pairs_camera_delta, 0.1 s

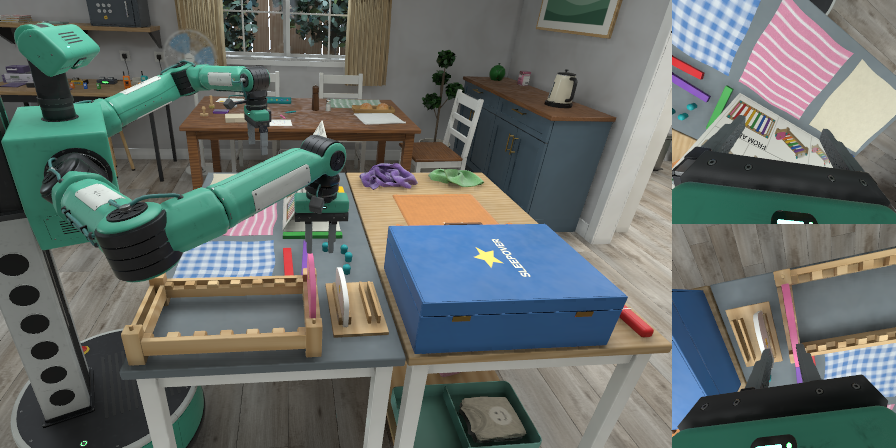R -35 50 936, -4 89 46, -99 1 -11, 36. L -255 -256 1393, -4 88 47, -47 -43 77, 110. Base. Camera 688, 4 -88 -47

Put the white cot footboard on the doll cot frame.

R: position x=+35 y=-13 z=+23 rotation rx=+0.0 ry=-0.5 rz=-0.2 | L: position x=+0 y=+0 z=+1 rotation rx=-0.1 ry=+0.0 rz=+0.0 | base forward=+0 left=+0 turn_left=+0.0
